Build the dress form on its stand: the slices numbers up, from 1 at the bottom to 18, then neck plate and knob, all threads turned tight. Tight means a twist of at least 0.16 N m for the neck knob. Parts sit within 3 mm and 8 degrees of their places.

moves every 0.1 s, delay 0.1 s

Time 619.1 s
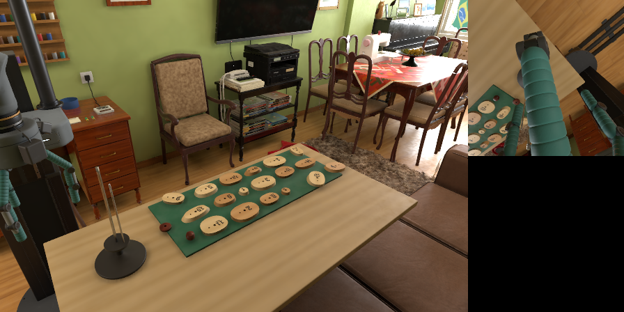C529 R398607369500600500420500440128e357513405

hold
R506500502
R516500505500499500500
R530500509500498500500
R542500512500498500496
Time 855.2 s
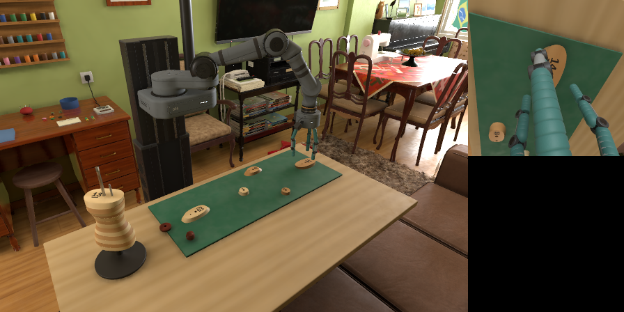C529 R578672548501600496600499507087e538554551

R500503499500499499500
hold
hold
R499506498
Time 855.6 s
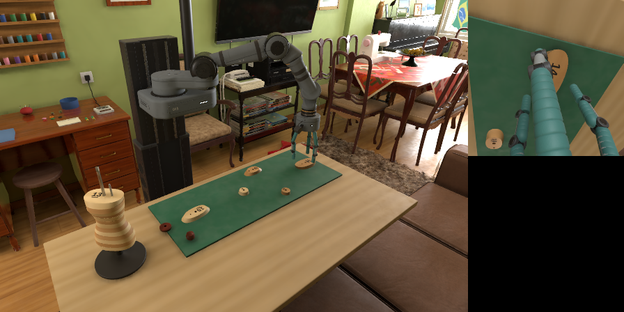C529 R578673548502600496600498507087e539554551

R499513498500499500500
R499515498
R500513499500500500479
R500508499
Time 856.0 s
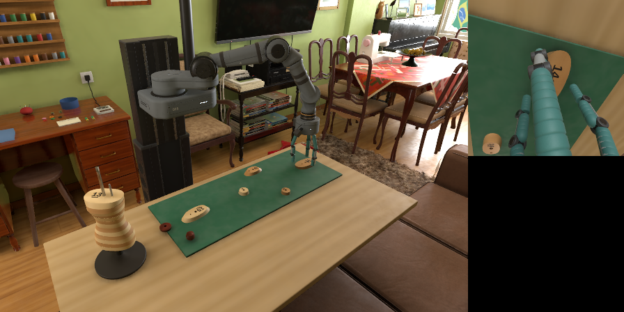C529 R578679547502600496600498508087e540559550

R500504500
R500501500
hold
hold
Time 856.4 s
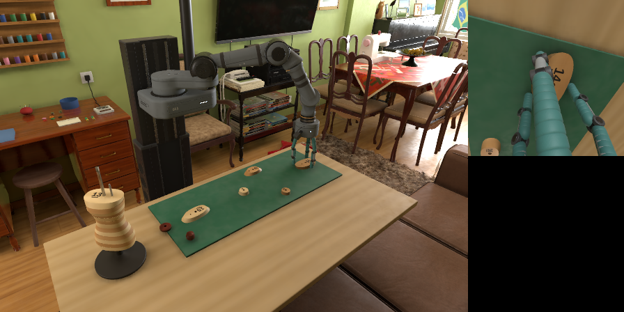C529 R578680547502600496600498508077e540559550

hold
hold
hold
R500499500
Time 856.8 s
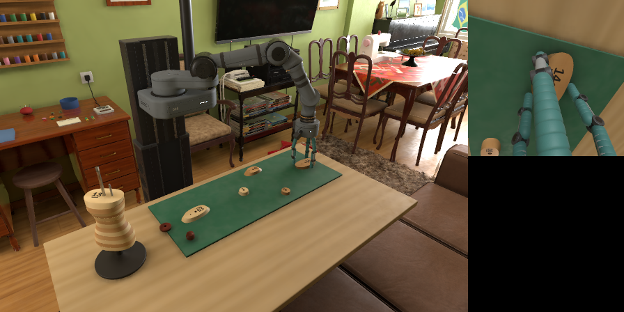C529 R578680547502600496600498508076e540559550

R500496500
R500487500
R500479500
R500476500
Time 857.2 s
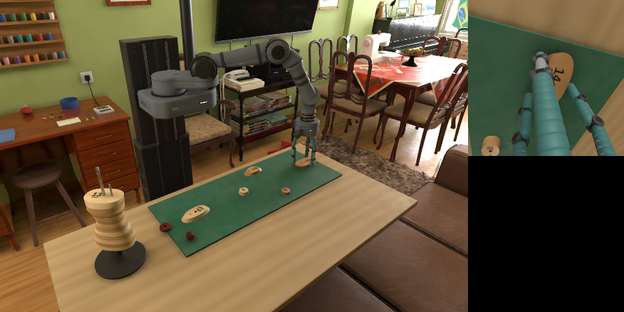C529 R578676547503600496600498508076e539555550

R499479500
R500487500
hold
hold
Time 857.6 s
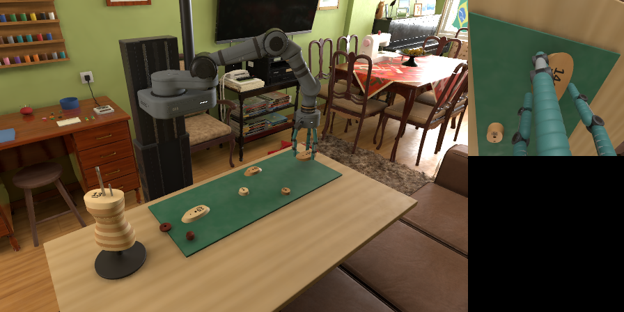C529 R578669547502600496600498508076e537550550

hold
R494496492501504500500
R487492484501510499500
R478488473501517499500
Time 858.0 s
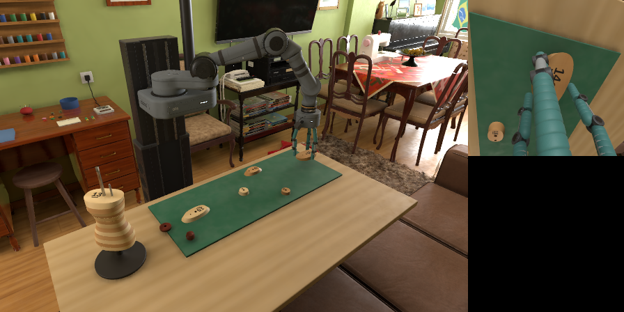C529 R576668545502600496600498503076e536547547

R471484465501522500500e486475478
R466481459502526500500
R463479457501529500500
R461479454501530501500
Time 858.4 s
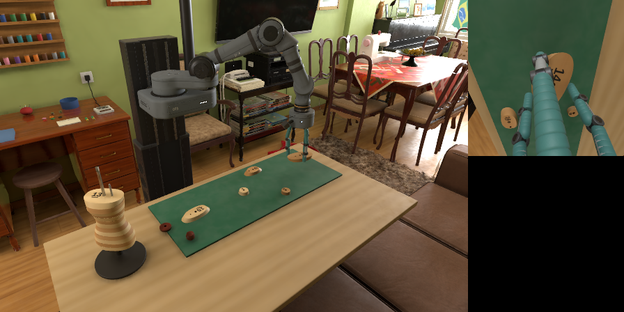C529 R564661529503600497595496469076e528535535

R461479454502530501500
R462479454502529501500
R462479455501529501500
R462479455501530501500
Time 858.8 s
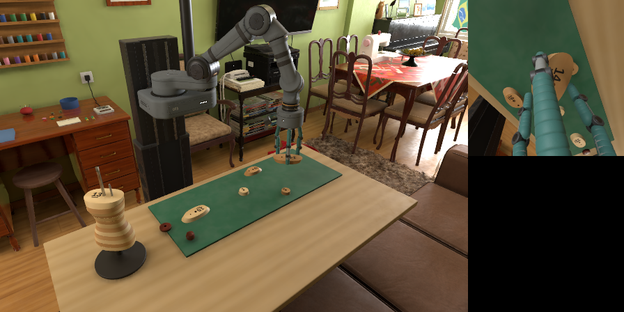C529 R548651508502600499571498430076e516526520

R462479454501529500500
R461479455501529500500
R461479456501530501500
R460478457501530501500
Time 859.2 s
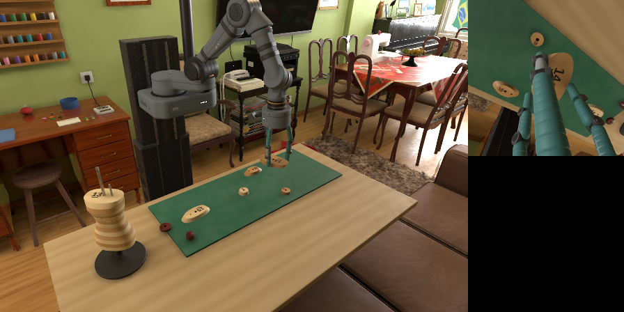C529 R532641487502600500533499406076e501519508

R459478458501529501500
R456479460501529501500
R454479462501530501500e470494488
R453479465501530501500
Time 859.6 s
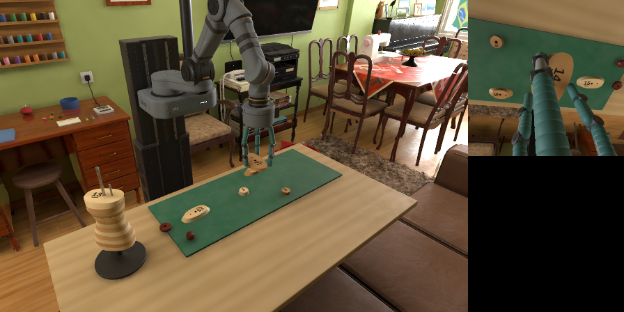C529 R514632468502600501488501401076e487515501

R452478467501529501500
R450479468501529501500
R448479470501530501500
R448479472501529502500
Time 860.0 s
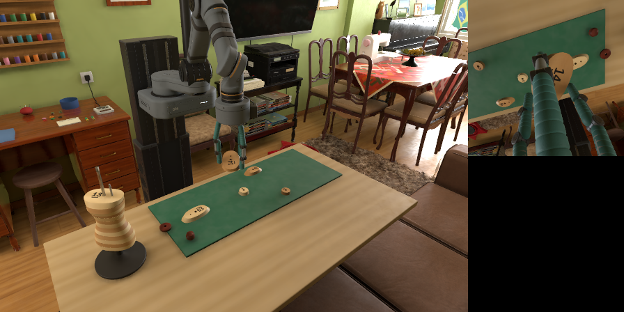C529 R493622453502600502445503417076e473513495

R448479474501529502500
R447479474501529501500
R447480474501529501500
R447480474501529502500
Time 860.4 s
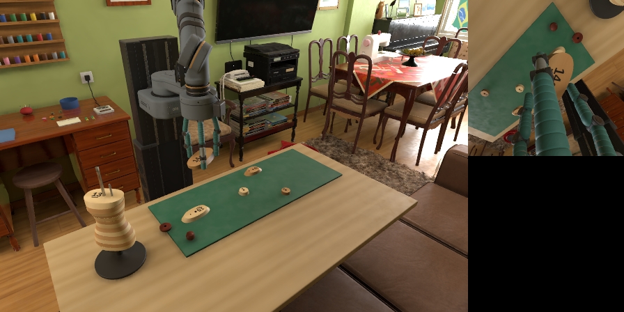C529 R471613440501600503414503449076e461512489

R447479474500529502500
R447479474500528502500
R446480475501528501500
R446480474501529501500
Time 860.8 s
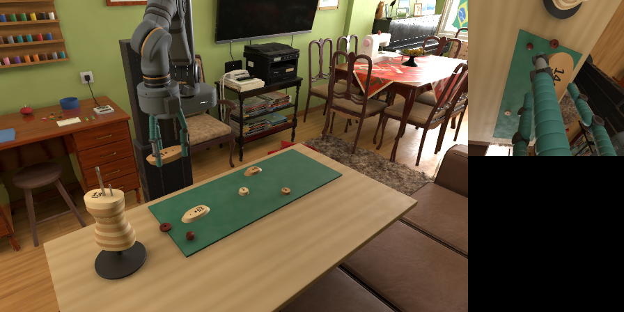C529 R447603428500600504400501491076e447515480

R447480473500529502500
R448482472500528502500
R451486472500527502500
R459494474500523501500
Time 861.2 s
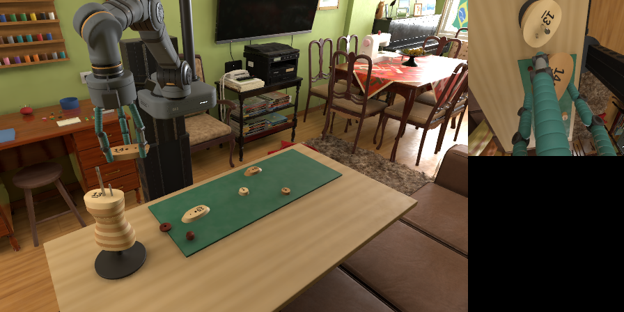C529 R425595415500600505406498535076e432523467

R469502476500518501500
R483508484500511501500
R493511492499505501500
R499508497
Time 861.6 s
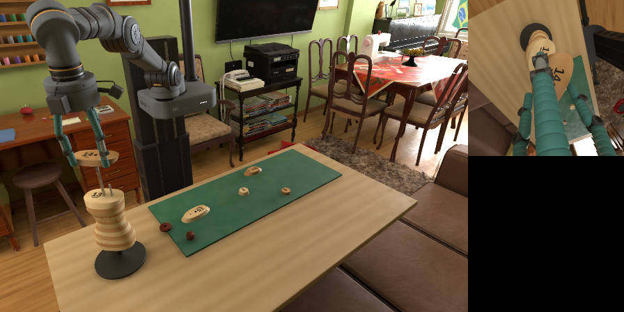C529 R413596406500600506418497557076e424532459

hold
hold
R500500499
hold
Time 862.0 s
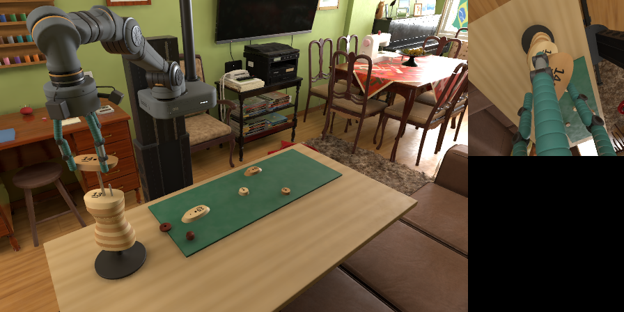C529 R413597406500600505418497557076e424532459

hold
R501503500501500499500
R501506499
R500508499
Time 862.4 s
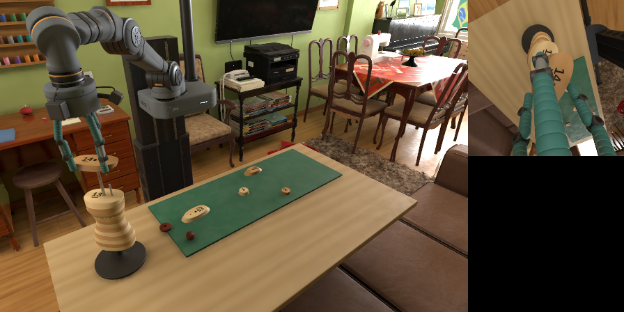C529 R413598406500600506418497557076e424533458

R500507500
hold
hold
hold
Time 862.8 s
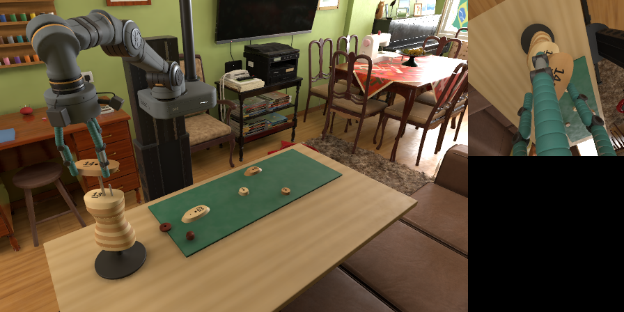C529 R413601406501600506418497557076e424533459

hold
R500509500
R500518500
R500525500
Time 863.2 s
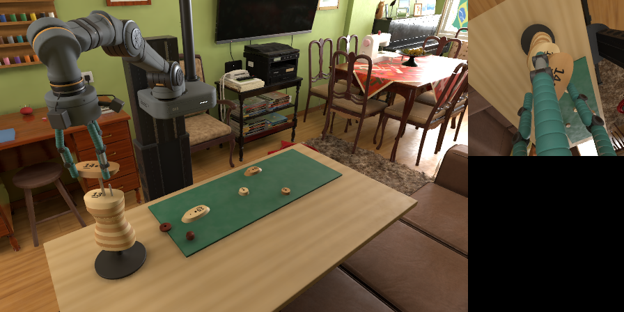C529 R413604406501600506418497557076e425534459

R500527499
R500528499
R500527500e506510499
R500521500
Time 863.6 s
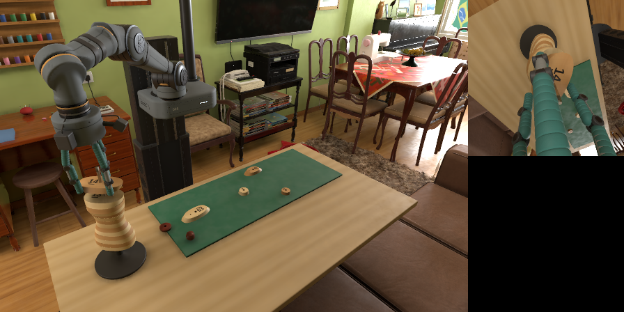C529 R413617406501600506418497557076e427538458

R500514500499500500510
R500508500
R500504500500500500500
hold
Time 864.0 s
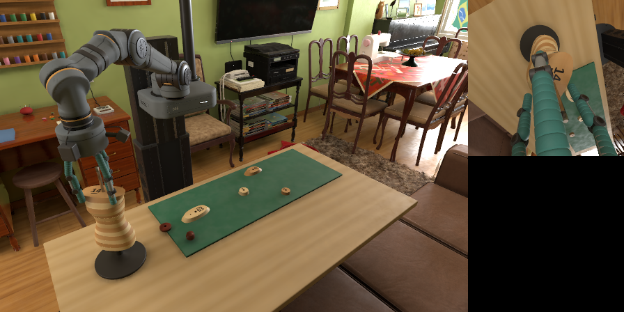C529 R413621406501600506418498557086e428539458

hold
hold
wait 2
R500491502
R501483507
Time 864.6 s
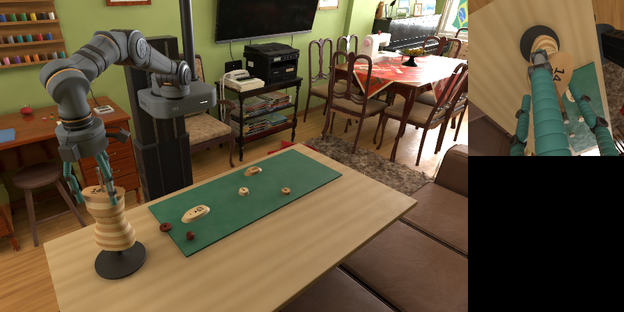C529 R413621406501600506418497557086e428539458

R504481522
R508484538500498500500
R521487546500491500500
R533492547500485500497
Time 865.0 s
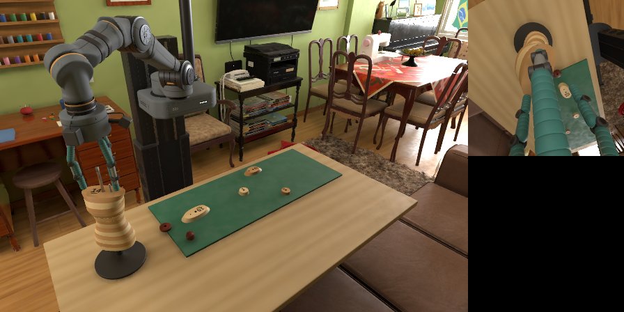C529 R415613417501600505416498554086e434526471

R542500543500479500500
R546508538500475499494
R544520533501474499500
R540532529501474499500
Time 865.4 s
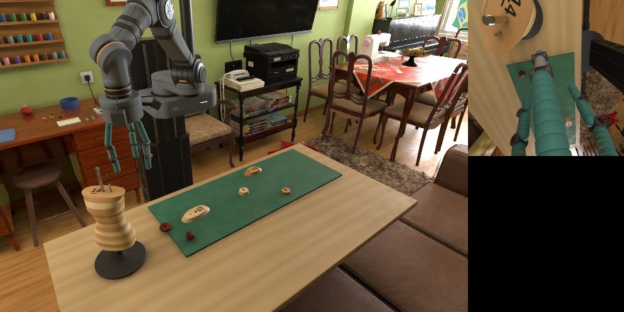C529 R433615436500600503403500524080e448517487

R536541525500474499500
R534545523499475500496
R533546522499475500500
R532545522499475499500
